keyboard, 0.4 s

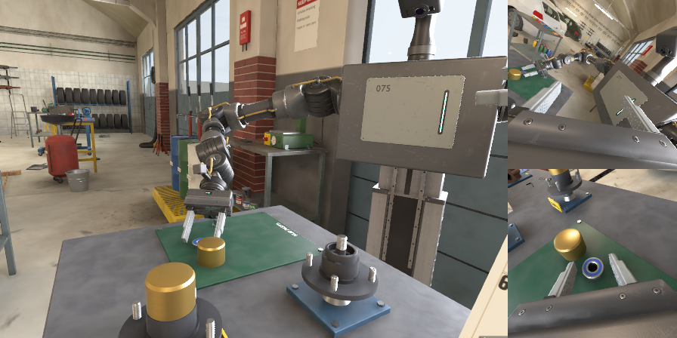R -110 293 607, -8 58 -81, -99 0 10, 60. L 386 -43 478, -60 7 80, 73 -38 58, 110. Base. Camera 314, 1 21 98, 100 -3 0

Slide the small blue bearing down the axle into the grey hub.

R> f3 x33
